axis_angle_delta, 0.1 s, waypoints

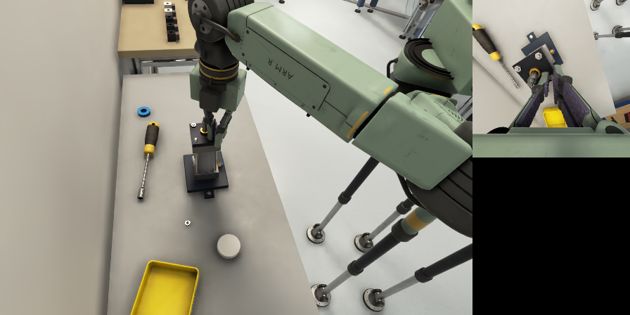R 626 119 164, 0 0 -100, -98 21 0, 7. Base. Camera 575 513 584, 1 -63 -78, -99 -11 8

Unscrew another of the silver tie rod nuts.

position: 0.0 0.1 0.0; rotation: 0.00 0.00 1.00 16.5; gripper: 0.4
base: 0.0 0.0 0.0
